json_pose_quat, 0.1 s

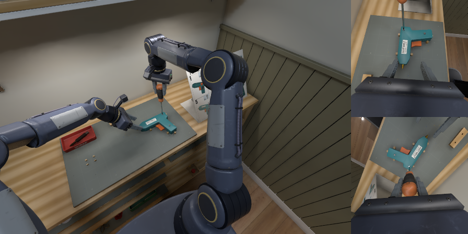R 575 -262 1008, 0 0 -100, 74 67 0, 33. L 533 -106 907, 4 -60 -80, -100 -6 0, 62. Base. Camera 41 -39 1488, 56 -33 -76, -50 -87 0
{"right": {"position": [0.575, -0.262, 1.008], "rotation": [0.001, 0.404, 0.915, 0.002], "gripper": 0.033}, "left": {"position": [0.533, -0.106, 0.907], "rotation": [0.217, 0.691, -0.650, 0.230], "gripper": 0.062}, "base": [0.000, 0.000, 0.000]}

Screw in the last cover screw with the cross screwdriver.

{"right": {"position": [0.575, -0.262, 1.005], "rotation": [0.000, 0.634, 0.774, 0.002], "gripper": 0.000}}
